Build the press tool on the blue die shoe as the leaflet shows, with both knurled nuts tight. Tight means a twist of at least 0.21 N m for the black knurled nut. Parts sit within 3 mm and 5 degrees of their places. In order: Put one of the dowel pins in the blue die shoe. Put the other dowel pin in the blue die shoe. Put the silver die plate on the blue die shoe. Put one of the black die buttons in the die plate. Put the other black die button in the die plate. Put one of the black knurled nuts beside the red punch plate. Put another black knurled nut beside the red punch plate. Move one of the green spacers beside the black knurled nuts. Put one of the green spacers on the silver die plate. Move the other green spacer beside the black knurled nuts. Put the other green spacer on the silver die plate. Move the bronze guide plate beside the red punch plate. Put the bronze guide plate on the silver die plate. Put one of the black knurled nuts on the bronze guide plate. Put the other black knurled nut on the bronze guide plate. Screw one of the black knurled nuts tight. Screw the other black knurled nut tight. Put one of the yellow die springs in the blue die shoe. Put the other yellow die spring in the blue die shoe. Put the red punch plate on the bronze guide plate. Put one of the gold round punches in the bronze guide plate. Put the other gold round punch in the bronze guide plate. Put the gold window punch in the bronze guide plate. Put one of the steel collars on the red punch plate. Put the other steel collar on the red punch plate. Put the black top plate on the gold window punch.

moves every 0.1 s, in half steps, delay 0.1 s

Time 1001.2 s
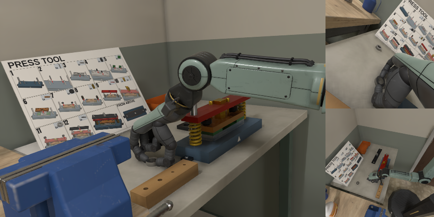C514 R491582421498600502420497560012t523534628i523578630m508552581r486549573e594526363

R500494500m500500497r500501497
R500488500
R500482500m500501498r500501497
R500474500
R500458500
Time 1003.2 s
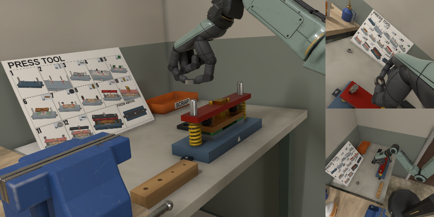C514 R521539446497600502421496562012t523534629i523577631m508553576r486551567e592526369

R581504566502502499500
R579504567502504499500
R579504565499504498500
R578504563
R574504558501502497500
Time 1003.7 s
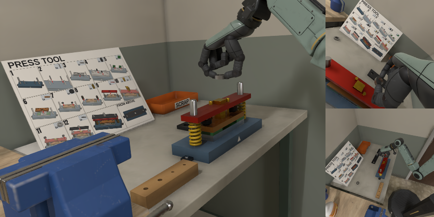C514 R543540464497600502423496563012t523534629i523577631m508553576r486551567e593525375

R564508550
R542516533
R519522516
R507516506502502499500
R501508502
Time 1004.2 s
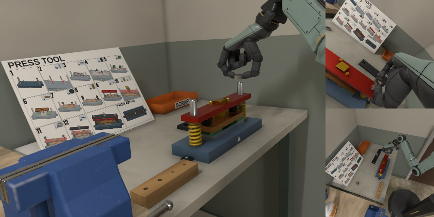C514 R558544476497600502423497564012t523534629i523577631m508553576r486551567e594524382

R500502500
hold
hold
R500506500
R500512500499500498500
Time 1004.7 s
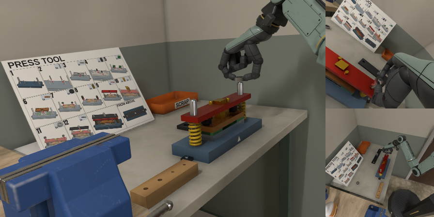C514 R558545476497600502424496565012t523534629i523577631m508553576r486551567e594524381

R500512500497500499500
R500510500496500502500
R500508500497500503500
R500506500495500504500
R500504500495500504500
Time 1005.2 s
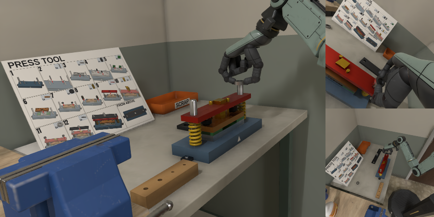C514 R558548476496600500424497564012t523534629i523577631m508553576r486551567e595525381

R501502502495500504500
R501502502495500504500
R500504500495500504500
R500504500495500504500
R500504500497500503500
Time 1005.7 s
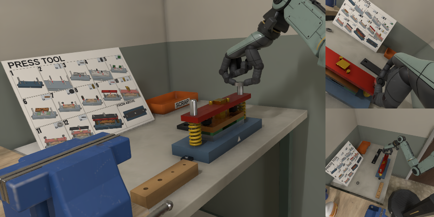C514 R558549476492600495424498565012t523534629i523577631m508553576r486551567e595524383

R500504500497500503500
R500504500495500504500
R500504500495500504500
R500504500495500504500
R500504500495500504500
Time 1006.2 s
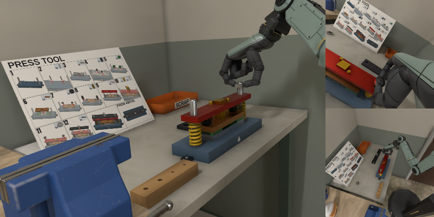C514 R558550475489599491424497565012t523534629i523577631m508553576r486551567e595524384

R500504500495500504500
R499504503495500504500
R499504503497500503500
R500502500497500503500
R500504500495500504500
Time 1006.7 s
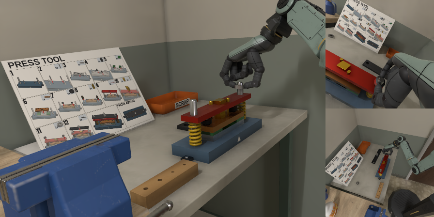C514 R558551475485598487424497565012t523533629i523577631m508553576r486551567e596524386

R501504502495500504500
R500506500495500504500
R500514500
R500522500
R500516500
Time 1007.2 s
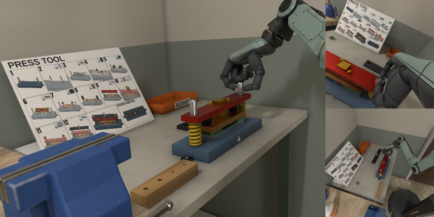C514 R558553475482597483424497565012t523533629i523577631m508553576r486551567e596523386

R500506500
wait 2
Rt500503499i500497499
Rt500501500i500499500
Rt500499500i500501500
hold
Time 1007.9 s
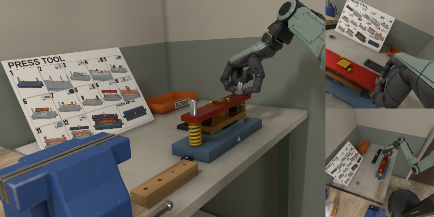C514 R558555475482597484424497565013t523533629i523578631m508553576r486551567e596524386

Rt500498499i500501499
Rt500498500
Rt500494501i499505499m500500501r500500501
R500500500t500496500m500499506r500498506
Rt500499499m500498509r500499506
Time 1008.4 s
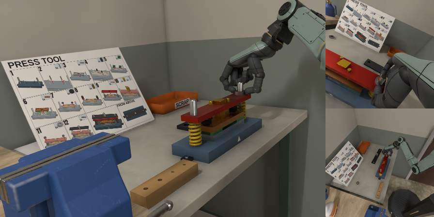C514 R558555475482597484424497565018t523530629i523580630m508553577r486551568e596523386

Rm500499509r500499507
R500486500m500500506r500499506
R500462500m500501504r500499505
R500444500r500500503
R500436500r500500502
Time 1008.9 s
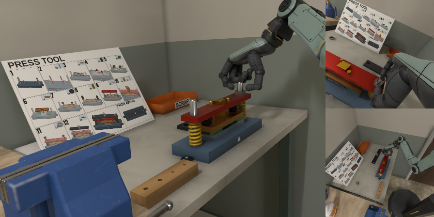C514 R557551475482597484424497565020t523528628i523584630m508552588r486548578e596523387

R479450491m500500501
R443480478501500497500
R415508466503498497500
R402520460505498496500
R402524460505498496500
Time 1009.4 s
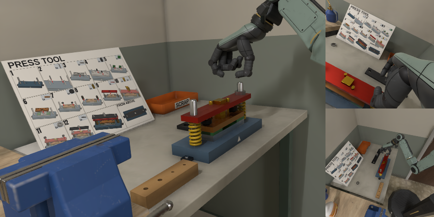C514 R547542471484598485424497564020t523528628i523584630m508552590r486548580e593523386

R402524460506498498500
R402526460506500498500
R402526460506500498500
R402526460506498498500
R399526459506498498500
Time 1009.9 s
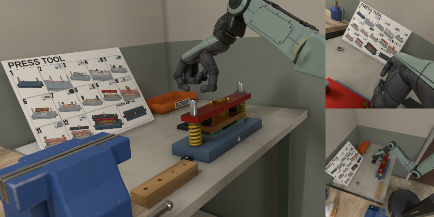C514 R520549460488599489423498563020t523528628i523584630m508552590r486548580e588525379

R399526459506498498500
R402526460506498498500
R402526462506498498500
R400526461506500500500
R400526461506500500500
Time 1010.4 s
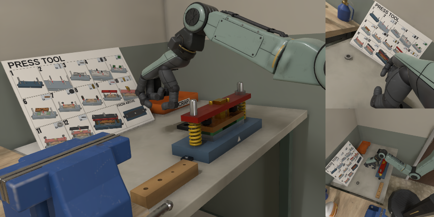C514 R493556449493600494421498562020t523529628i523584630m508552590r486548580e581524378

R402524460506498498500
R402524460506498498500
R400526461506498498500
R404526461506498498500
R413524467506498498500
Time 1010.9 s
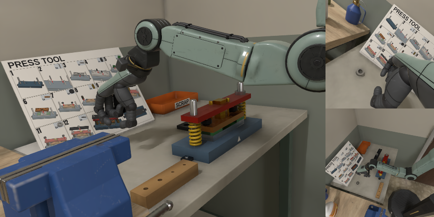C514 R466563438496600499421498561020t523529628i523584630m508552590r486548580e567520380

R434524475504500498500
R462528485
R484524493501500502500
R497514497
hold
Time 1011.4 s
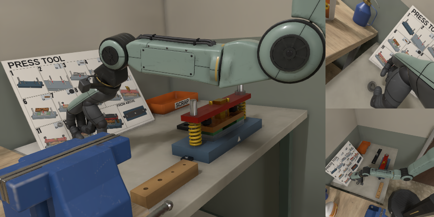C514 R451570432498600501420498560020t523528628i523584630m508552590r486548580e557516380

R500502500
hold
hold
R501500502
R503510501
R503530501502500499500
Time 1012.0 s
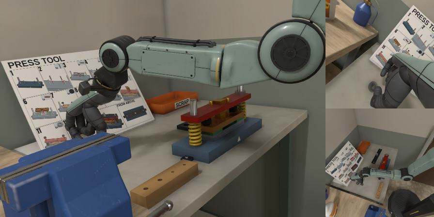C514 R451571432498600501420497560020t523529628i523584630m508552590r486548580e557517380

R500542500
R500540500
R500532500
R500524500
R500514500
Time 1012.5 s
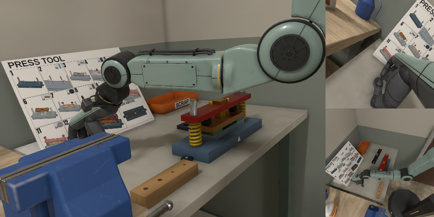C514 R451580432498600502420497560020t523529628i523584630m508552590r486548580e557516380

hold
hold
Rt500501501i500499501
Rt500505501i501496501
Ri501495500
Ri501495500
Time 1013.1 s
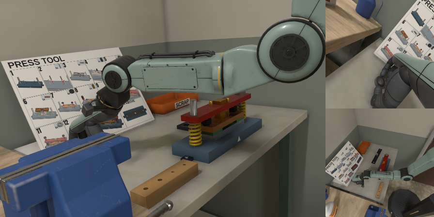C514 R451582432498600502420497560017t523531629i523582631m508552590r486548580e556516380

Rt500498500i500499500
Rt500500499i500498499m500500499r500500499
Rt500502498i500497498m500500496r500500496
Rt500504498i500496498
R500494500m500500496r500500496
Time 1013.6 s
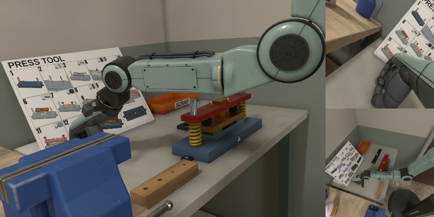C514 R451582432498600502420497560013t523533628i523579630m508552586r487548576e556516380

R500486500t500504499i501494499m500500496r500500497
R500478500m500500496r500500497
R502474499t500504499m500500496r500501497
R513462499500498500500t500505499i501494498m500500496r500501497
R532452498500496500500m500500496r500501497
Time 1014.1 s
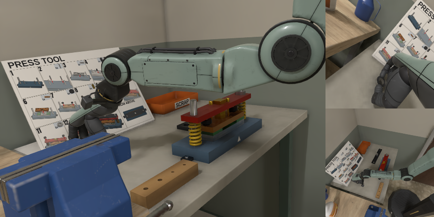C514 R452575432498600502420497560012t523534628i523578631m508553580r486549572e558517380

R561450496500494500500
R585452496500494500500m500501497r500501497
R595454495497492499500
R597454495497492499500
R595454495499492498500r500502499
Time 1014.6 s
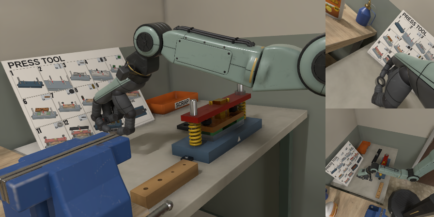C514 R474562431497600502416496555013t523534628i523578631m508554576r486550568e576523374

R595456495499492498500
R597456495499492498500
R597456495498490496500
R595454495498490496500
R594454496499492498500
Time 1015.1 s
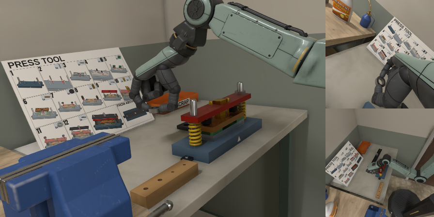C514 R500549430497600502412496547013t523534628i523578631m508554576r486552567e591526367

R587460497499494498500
R576466497498494496500
R553488498498494496500
R530508499
R514512498
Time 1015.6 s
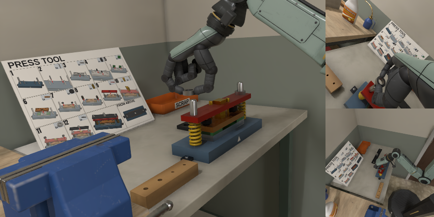C514 R517543429497600502410496543013t523534628i523578631m508554576r486552567e597526362

R506506500
R503502501
hold
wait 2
R497506499
R498512496498500501500
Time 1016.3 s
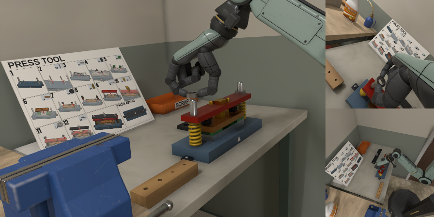C514 R518544429498600502410497543013t523534628i523578631m508554576r486552567e598526360

R499514498
R500512500497500503500
R500508500495500504500
R500506500494500502500
R500504500496500502500
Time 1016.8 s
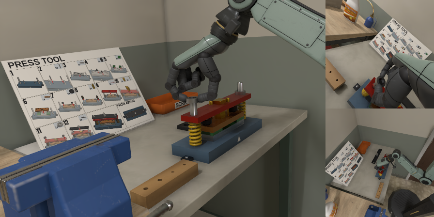C514 R518548429496600499410497543013t523534628i523578631m508554576r486552567e598526359

R500504500494500502500
R500504500494500502500
R500504500494500502500
R500502500495498504500
R501502502495500504500
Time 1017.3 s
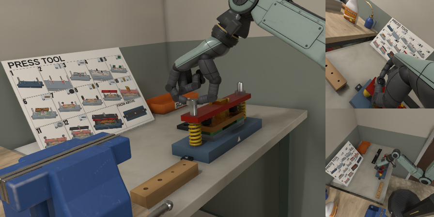C514 R518549429494600494410497543013t522534628i523578631m508554576r486552567e598526360

R501504502494500502500
R500504500494500502500
R500504500494500502500
R500504500494500502500
R501504502494500502500
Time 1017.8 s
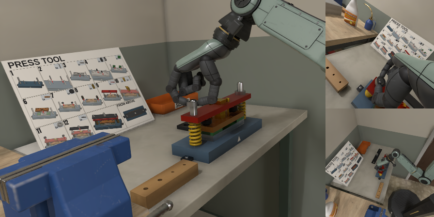C514 R518550428491599489410497543013t522534629i523578631m508554576r486552567e597526360

R500504500494500502500
R500504500494500502500
R500504500494500502500
R500504500494500502500
R500504500494500502500
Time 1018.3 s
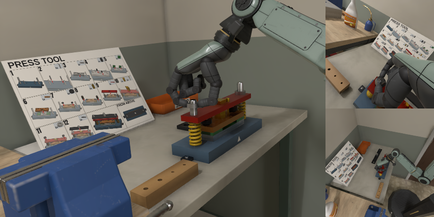C514 R518551428489598484410497543013t522534629i523578631m508554576r486552567e597526361

R500504500494500502500
R500506500494500502500
R500514500
R500522500
R500516500
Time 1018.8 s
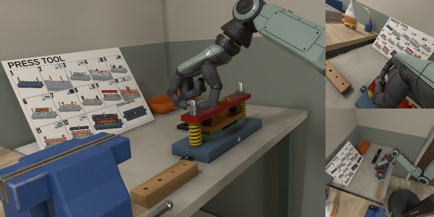C514 R518553428487597479410497543013t522534629i523578631m508554576r486552567e596526362

hold
hold
Rt501503499i501495498
Rt500501500i500498500
Rt500499500i500501500
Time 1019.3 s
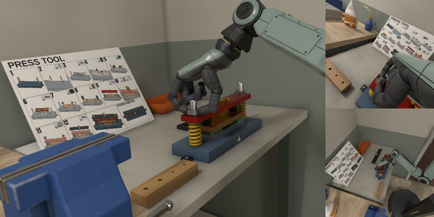C514 R518555428487597479410497543013t522534629i523578631m508554576r486552567e597526361

hold
Rt500499499i500501499
Rt500499500
Rt500497500i500503500
Rt500495500i500504500
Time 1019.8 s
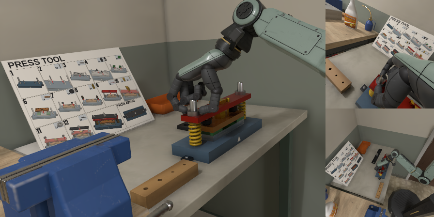C514 R518555428487597479410497543015t523532628i523580630m508554576r486552567e597526361

Rt500497500m500500502r500499502
Rm500499507r500498506
R500498500i499501500m500500507
R500484500m500500507r500499506
R500468500m500500507r500499506
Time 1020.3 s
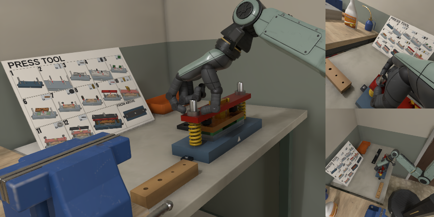C514 R518555428487597479410497543021t523528629i523584630m508553582r486550572e597526361

R500460500r500499506
R500458500t500498500i500502500r500499504
R498464501t499495500i499505500m500500502
R498474501t499494502i499506502m500500501
R500486500
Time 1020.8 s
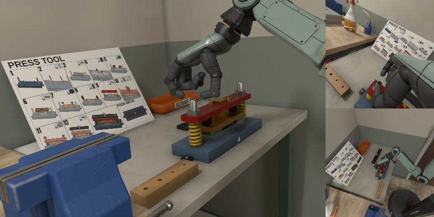C514 R518545428487597480410497543024t522526629i522586630m508553589r487549579e595526364

hold
Ri500501500
hold
hold
B508500500
B520500500
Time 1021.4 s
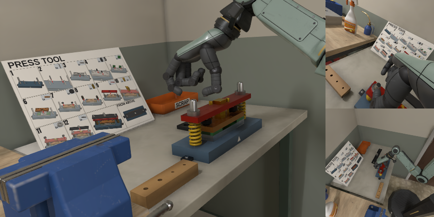C514 R518543428487597479410497543030t522522631i521591632m508553589r487549580e594526365

B533500500
B543500501
B549500501
B550500500
B546500500
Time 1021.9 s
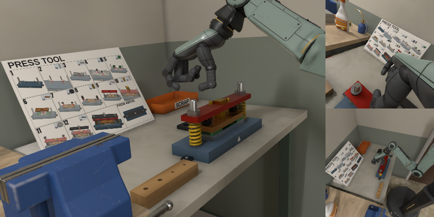C514 R517543447487597479410497543030t522522631i522591632m508553589r487549580e594526384

B539500500
B527500500
B514500500
hold
hold
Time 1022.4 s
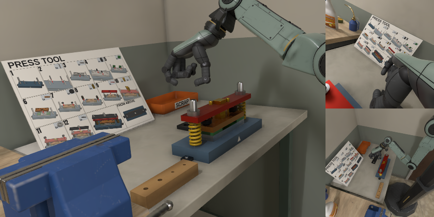C514 R517543466487597479410498543030t522522631i522591632m508553589r487549580e594526402

hold
R501500502
hold
hold
hold
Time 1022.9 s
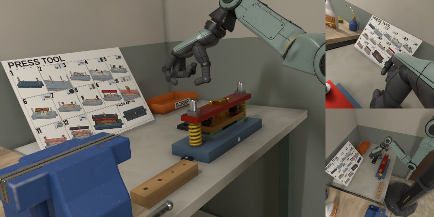C514 R517543465487597479410497543030t522522631i522591632m508553589r487549580e594526402

R500490504503504497500
R499486518504510494500
R496506532510516492500
R493528542513520488500
R494540544514524488500
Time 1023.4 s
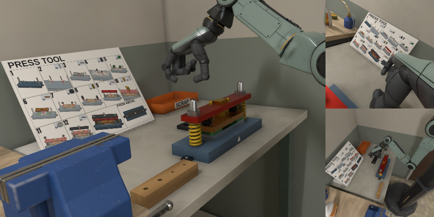C514 R516543470491598485414500551030t522522631i522591632m508553589r487549580e592526403

R494546544516524487500
R496562538515522489500
R497576534514518492500
R498578522510512494500
R500568511507508497500
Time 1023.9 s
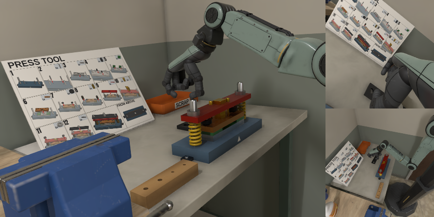C514 R515558481499600497425501566030t522522631i522591632m508553589r487549580e593526402

R499552503
R499536498
R502520499
R502510499
hold
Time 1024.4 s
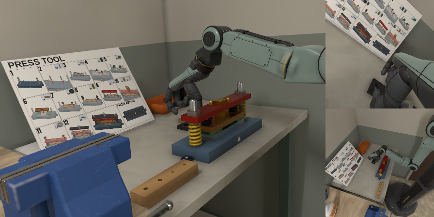C514 R515570482500600500427500568030t522522631i522591632m508553589r487549580e595526400

hold
hold
R501520502
R501540502
R501544502
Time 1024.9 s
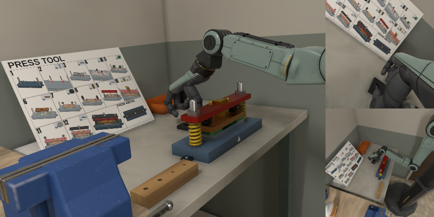C514 R515575482500600500427500568030t522522631i522591632m508553589r487549580e595526399

R501536502
R500528500
R500520500
R500512500
hold
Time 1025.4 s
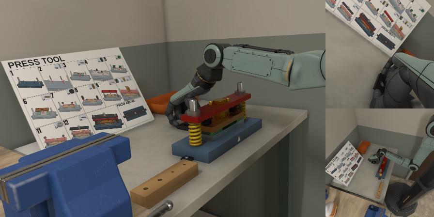C514 R515581483500600500427500568031t522522631i522590631m508553589r487549580e595526399

hold
Ri500498499
Ri501495499
hold
Ri500501500
Rt500507499i500495499m500500498r500500499
Rt501514497i502489496m500500496r500500496
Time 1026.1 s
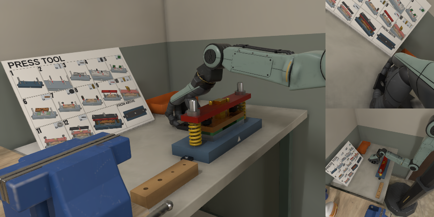C514 R515581483500600500427500568029t521522630i522588631m508553589r487549579e595526399

Rt502519495i503484494
R500502500498498501500m500500496r500500496
R500496500t502518494i503484494m500500496r500500497
R500490500497500503500m500500496r500500497
R500484500496500506500m500500496r500501497
